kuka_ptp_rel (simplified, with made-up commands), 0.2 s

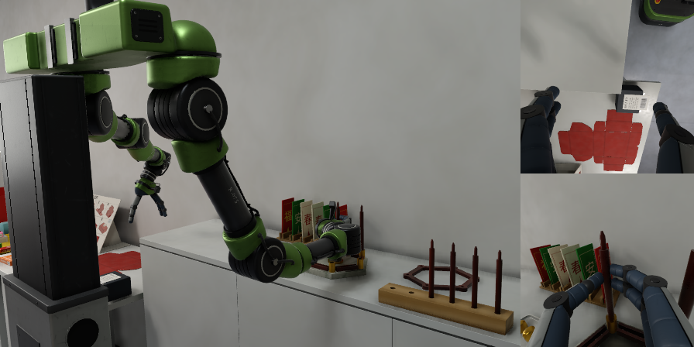R joints 1 21 70 89 -66 2, 770 -67 128, 91 42 -3, 42 -91 0, 6, tips 0 -12 145, 12 11 146, -12 11 147. L joints 42 73 3 154 106 138, 529 684 85, 0 0 -100, -100 0 0, 126, tips 0 75 145, 12 -74 147, -12 -74 147. Torso joints 761. Base. Camera -490 -996 509, 70 70 -14, 71 -71 -3

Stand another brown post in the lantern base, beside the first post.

R: GRIP(0.0)
R: SET_thumb({thumb_x 0.0, thumb_y -17.8, thumb_z 7.8})
R: SET_index({index_x 0.0, index_y 12.3, index_z 6.0})
R: SET_middle({middle_x 0.0, middle_y 13.6, middle_z 6.1})
